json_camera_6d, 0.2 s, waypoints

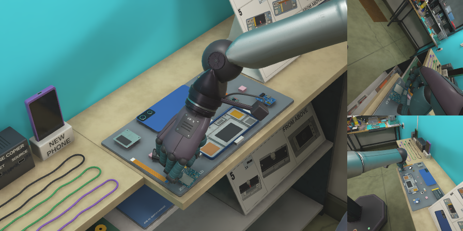R 17 109 1124, -9 64 76, -57 60 -57, 9, tips 18 30 106, 18 64 108, 7 43 74, -10 40 66, -22 39 60. Camera 834, -6 -76 -64
{"arm": {"position": [0.017, 0.109, 1.124], "rotation": [0.819, 0.485, -0.307, -0.566, 0.595, -0.570], "gripper": 0.009, "thumb": [0.018, 0.030, 0.106], "index": [0.018, 0.064, 0.108], "middle": [0.007, 0.043, 0.074], "ring": [-0.010, 0.040, 0.066], "little": [-0.022, 0.039, 0.060]}}

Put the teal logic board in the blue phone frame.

{"arm": {"position": [0.018, 0.116, 1.123], "rotation": [0.820, 0.481, -0.311, -0.564, 0.584, -0.584], "gripper": 0.010, "thumb": [0.018, 0.030, 0.106], "index": [0.018, 0.064, 0.108], "middle": [0.007, 0.043, 0.075], "ring": [-0.010, 0.040, 0.065], "little": [-0.021, 0.039, 0.059]}}
